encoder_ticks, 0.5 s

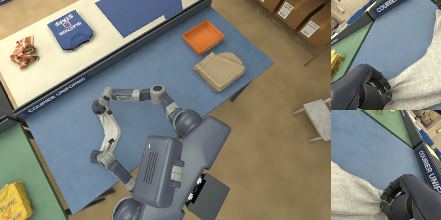R joints 20 64 -75 49 77 -50 -32, 649 -78 828, 2 -3 -100, 63 78 -1, 1, tips 16 43 122, 21 59 125, 4 59 125, -12 55 122, -28 57 109. L joints -52 7 37 107 -25 -82 29, 457 152 828, -1 2 -100, -94 -33 1, 0, tips 16 -44 122, 21 -59 125, 4 -57 124, -13 -54 121, -28 -57 109. Torso joints 581. Base. Camera 44 10 2016, 19 -27 -94, -83 -55 -1
2279,2772,1196,2603,2928,1481,1686,1,16,43,122,21,59,125,4,59,125,-12,55,122,-28,57,109,1456,2129,2470,3270,1768,1118,2384,0,16,-44,122,21,-59,125,4,-57,124,-13,-54,121,-28,-57,109,581,0,0,2048

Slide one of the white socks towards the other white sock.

2280,2768,1194,2607,2920,1490,1693,0,17,55,117,20,50,122,5,55,123,-12,56,122,-28,57,109,1456,2128,2470,3265,1768,1124,2386,0,17,-54,117,20,-50,121,4,-54,123,-13,-54,121,-28,-57,109,581,0,0,2048
